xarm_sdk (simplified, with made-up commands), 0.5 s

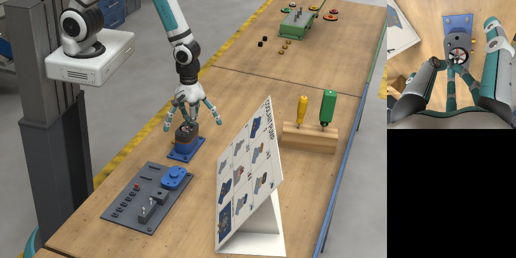R 471 -56 114, 9 -1 -100, -42 91 -5, 3, tips 0 -8 146, 90 -29 145, 6 8 146, -6 8 146, -89 -29 145. Base. Camera 853 -1444 1020, -22 81 -55, 96 28 3
arm.set_servo_cartesian([470.6, -55.9, 113.8, -177.2, 4.2, -155.1])
arm.set_gripper_position(16)
arm.move_thumb(0.0, -8.3, 145.5)
arm.move_index(90.0, -29.1, 144.8)
arm.move_middle(6.5, 7.7, 145.7)
arm.move_ring(-6.4, 7.6, 145.6)
arm.move_little(-89.4, -29.0, 144.8)
base.move(0.0, 0.0, 0.0)

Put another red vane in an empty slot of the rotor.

arm.set_servo_cartesian([470.1, -56.3, 105.5, -177.0, 4.1, -155.3])
arm.set_gripper_position(0)
arm.move_thumb(0.0, -3.1, 142.4)
arm.move_index(89.2, -29.0, 145.5)
arm.move_middle(1.6, 3.7, 142.0)
arm.move_ring(-0.4, 3.7, 142.4)
arm.move_little(-90.1, -29.4, 144.8)
